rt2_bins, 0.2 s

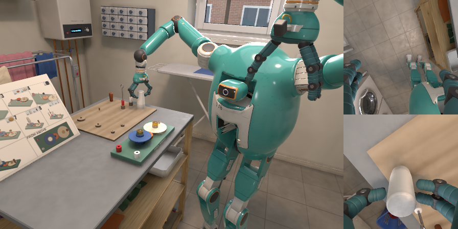R 231 -535 78, 0 0 -100, 100 -8 0, 44, tips 0 -30 129, 12 31 131, -12 30 131. L 395 279 405, 0 0 -100, 0 -100 0, 126, tips 0 75 145, 12 -74 147, -12 -74 147. Base. Camera 899 482 540, -61 -67 -42, -76 65 5

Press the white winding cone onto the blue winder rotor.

0 128 128 128 128 128 128 199 128 128 128 128 122 128 128 122 128 128 128 128 128 128 128 0 128 128 128 128 128 128 128 128 128 128 128 128
